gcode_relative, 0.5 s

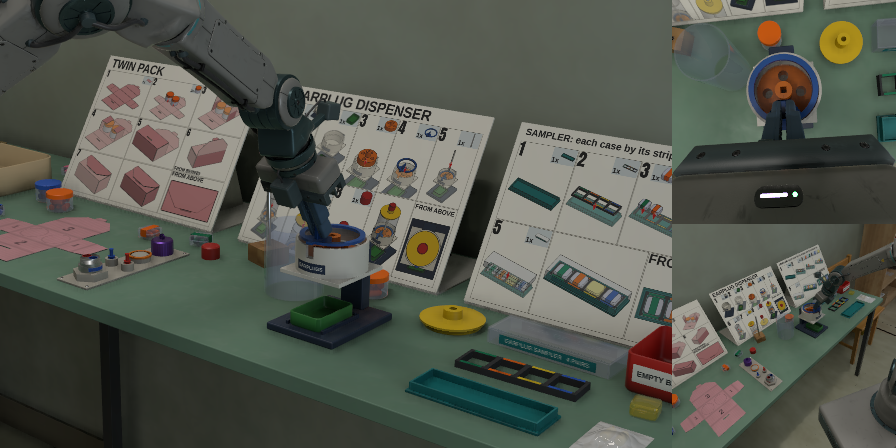R 662 -18 158, 44 22 -87, 45 -89 0, 5. Camera -6 -1369 623, 44 85 -29, 89 -45 3

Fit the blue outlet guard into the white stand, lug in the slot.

G91 G1 X0.5 Y-0.3 Z-18.7 A0.0 B0.0 C0.0 S0.0
